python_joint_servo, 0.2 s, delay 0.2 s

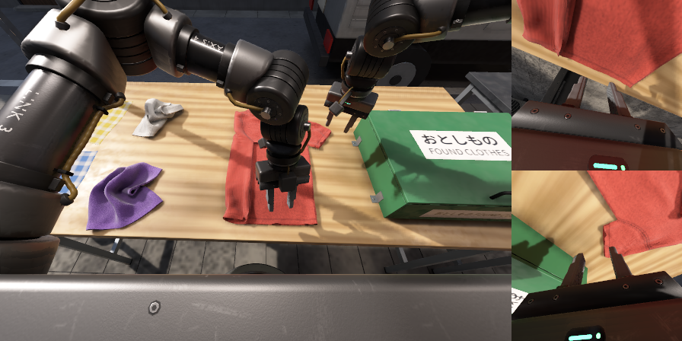R joints 121 26 -125 104 -65 13 13, 557 -248 919, 14 -7 -99, 50 87 1, 45. L joints 107 -7 -104 106 -59 30 39, 318 -62 878, -36 -4 -93, 20 -98 -4, 40. Torso joints 633. Base. Head 0 56. Camera 122 0 1317, 56 0 -83, 0 -100 0
right.servo_j([2.106, 0.461, -2.185, 1.815, -1.142, 0.227, 0.232])
right.gripper.move(0.045)
left.servo_j([1.861, -0.120, -1.812, 1.853, -1.023, 0.524, 0.686])
left.gripper.move(0.040)
torso.move(0.633)
base.move(0.000, 0.000, 0.000)
head.move(-0.001, 0.975)

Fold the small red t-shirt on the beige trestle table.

right.servo_j([2.017, 0.397, -2.217, 1.631, -1.126, 0.179, 0.216])
left.servo_j([1.819, -0.200, -1.776, 1.676, -0.995, 0.575, 0.683])
left.gripper.move(0.044)
